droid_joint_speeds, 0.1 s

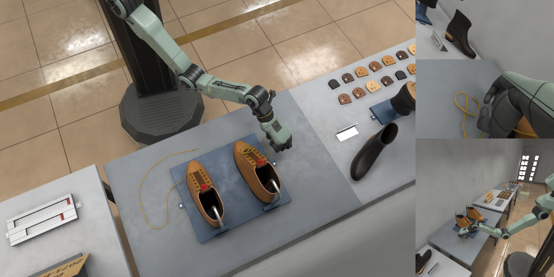R joints -40 43 78 -10 -78 4, 673 477 26, 14 -2 -99, 83 54 11, 2, tips 22 41 129, 24 72 131, 8 52 89, -13 48 79. Torso joints 460. Camera 1082 100 1236, -38 8 -92, 23 97 -2

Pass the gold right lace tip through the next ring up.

[-0.09, 0.19, -0.31, -0.36, -0.21, 0.61, 0.98, 0.000, 0.000, 0.000, 0.000, 0.000, 0.000, 0.000, 0.000, 0.000, 0.000, 0.000, 0.000, 0.000]
